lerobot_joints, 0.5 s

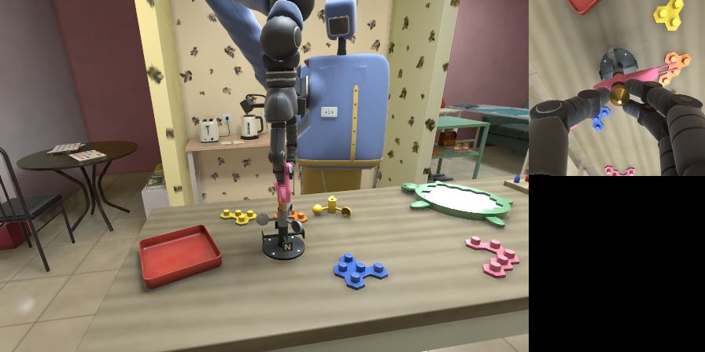R joints 140 24 -141 103 -56 37 -15, 776 -203 205, 0 0 -100, -100 9 0, 16, tips 0 -20 176, 15 19 178, -15 19 178. Torso joints 787. Camera 1355 -153 403, -93 -14 -34, -14 99 -4
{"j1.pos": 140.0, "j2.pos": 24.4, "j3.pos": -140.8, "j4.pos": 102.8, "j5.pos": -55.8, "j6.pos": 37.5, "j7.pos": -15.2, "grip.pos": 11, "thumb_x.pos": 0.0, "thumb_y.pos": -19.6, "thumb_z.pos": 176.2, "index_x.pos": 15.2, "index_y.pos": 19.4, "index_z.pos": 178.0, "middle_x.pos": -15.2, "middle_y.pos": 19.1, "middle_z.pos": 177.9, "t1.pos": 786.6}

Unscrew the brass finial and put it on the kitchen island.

{"j1.pos": 143.4, "j2.pos": 21.0, "j3.pos": -146.9, "j4.pos": 104.1, "j5.pos": -47.5, "j6.pos": 39.2, "j7.pos": -69.4, "grip.pos": 1, "thumb_x.pos": 0.0, "thumb_y.pos": -11.4, "thumb_z.pos": 173.3, "index_x.pos": 15.2, "index_y.pos": 11.1, "index_z.pos": 175.3, "middle_x.pos": -15.2, "middle_y.pos": 11.9, "middle_z.pos": 175.5, "t1.pos": 786.9}
